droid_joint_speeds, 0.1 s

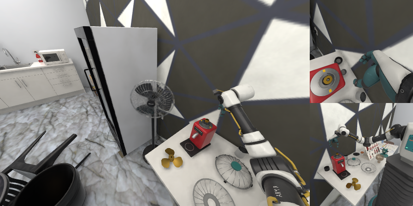R joints 29 53 92 31 -90 34, 487 -576 296, 0 0 -100, 78 -62 0, 62, tips 15 8 124, 24 85 125, 7 85 125, -10 40 66, -21 39 59. Torso joints 404. Base. Camera 81 -28 726, 80 -20 -56, -24 -97 0

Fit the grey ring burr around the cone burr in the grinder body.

[0.05, -0.05, -0.05, -0.05, -0.01, -0.04, 0.36, 0.000, 0.000, 0.000, 0.000, 0.000, 0.000, 0.000, 0.000, 0.000, 0.000, 0.000, 0.000, 0.000, 0.000, 0.000, 0.000, 0.199, 0.078, 0.11]
